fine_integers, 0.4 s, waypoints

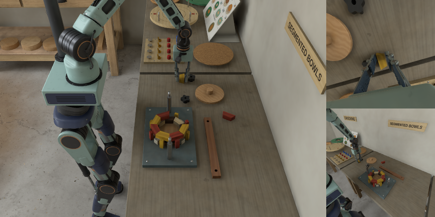R 455 260 33, 0 1 -100, -100 7 0, 34. Base. Camera 367 -1033 1042, -1 72 -69, 100 0 0
45496,25993,3291,-21416,22902,50,3408,0,0,0

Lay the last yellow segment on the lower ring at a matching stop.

45484,25990,3313,-21388,22866,56,1415,-21,0,-1
